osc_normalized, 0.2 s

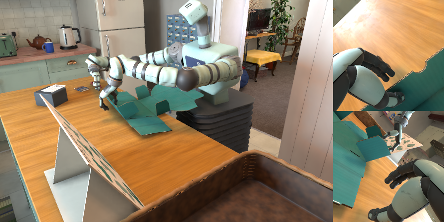R 604 -266 57, 10 43 -90, 22 87 44, 50, tips 13 8 104, 17 71 105, 3 71 105. L 628 46 76, -30 -21 -93, -95 3 30, 30, tips 12 -18 104, 18 -60 105, 3 -61 105. Base. Camera 912 1093 522, -44 -80 -41, -88 48 -1

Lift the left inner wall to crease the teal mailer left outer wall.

[0.000, 0.000, 0.000, 0.000, 0.000, 0.000, -0.25, 0.000, 0.000, 0.000, 0.000, 0.000, 0.000, 0.000, 0.000, 0.000, -0.054, 0.001, -0.111, 0.000, 0.000, 0.000, 0.25, 0.000, 0.000, 0.000, 0.000, 0.000, 0.000, 0.000, 0.000, 0.000, 0.000, 0.000, 0.000]
